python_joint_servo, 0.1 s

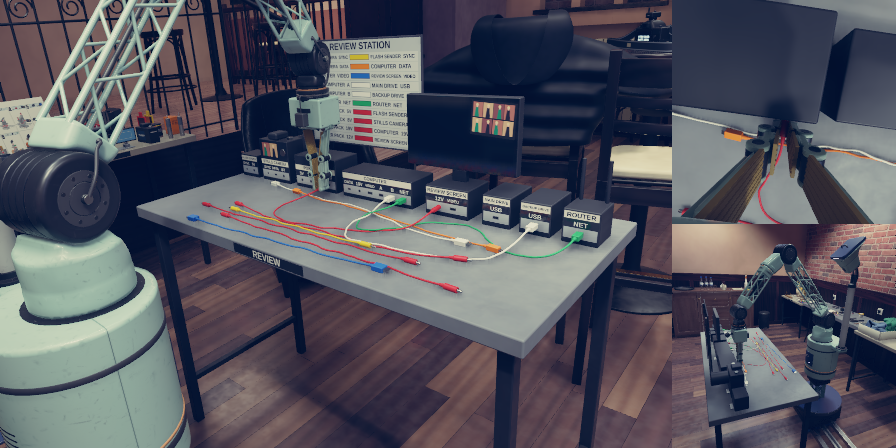R joints -12 39 104 0 38 12, 776 160 42, 0 0 -100, -1 -100 0, 10. Torso joints 17. Base. Camera -251 -874 466, 67 65 -36, 67 -74 -8
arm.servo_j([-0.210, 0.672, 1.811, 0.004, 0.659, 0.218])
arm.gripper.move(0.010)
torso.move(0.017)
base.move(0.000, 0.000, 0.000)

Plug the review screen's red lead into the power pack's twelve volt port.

arm.servo_j([-0.209, 0.676, 1.801, 0.005, 0.667, 0.215])
arm.gripper.move(0.000)
